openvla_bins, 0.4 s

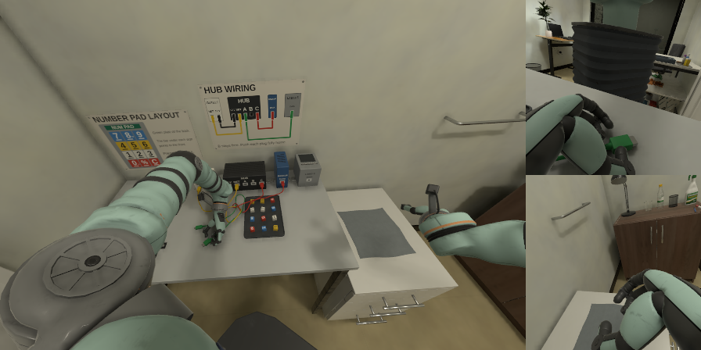R 431 92 506, -9 -11 99, 99 13 10, 18, tips 14 18 90, 14 60 91, 5 37 62. L -207 251 663, -55 84 0, -70 -46 56, 17, tips 14 -18 91, 14 -60 92, 5 -37 63. Base. Head 32 38. Camera 631, -4 -74 -67

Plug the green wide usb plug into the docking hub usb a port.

128 128 128 128 128 128 54 128 128 128 128 128 128 128 128 128 126 135 132 128 128 128 56 128 128 128 128 128 128 128 128 128 128 128 128 128 128
